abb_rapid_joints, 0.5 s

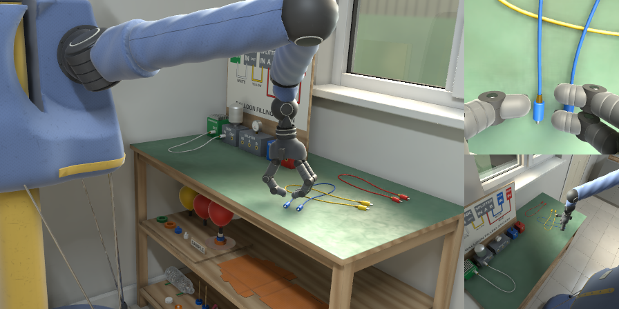R joints 121 59 -136 129 -71 -6 -148, 577 -418 28, 7 -13 -99, 52 -84 14, 22, tips 0 -23 159, 15 22 160, -15 21 160. Torso joints 578. Base. Camera -303 -1513 571, 50 82 -29, 86 -51 4
MoveAbsJ [120.7,59.1,-135.6,128.7,-71.1,-6.2,-147.9], vmax, fine, tool0;
g_MoveTo 21.9;
Set_thumb [0.0,-22.9,158.7];
Set_index [15.2,21.7,159.9];
Set_middle [-15.2,21.4,159.7];
Set_torso [577.9];
Set_base [0.0,0.0,0.0];

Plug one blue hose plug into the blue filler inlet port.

MoveAbsJ [116.1,61.0,-133.0,128.5,-71.4,-9.4,-148.8], vmax, fine, tool0;
g_MoveTo 10.5;
Set_thumb [0.0,-16.9,158.7];
Set_index [15.2,15.0,159.9];
Set_middle [-15.2,14.8,159.7];
